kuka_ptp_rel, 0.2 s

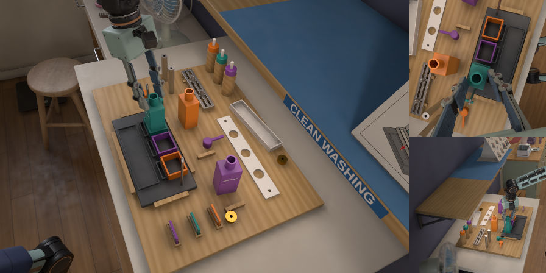R joints -39 31 -36 87 2 66 85, 558 56 149, 6 -26 -96, -98 -20 -1, 46. Torso joints 307. Base. Camera 250 -398 671, 48 41 -78, 72 -69 8

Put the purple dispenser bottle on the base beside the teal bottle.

PTP_REL {A1 -0.12, A2 -0.05, A3 -0.02, A4 -1.71, A5 -0.28, A6 2.41, A7 0.07}
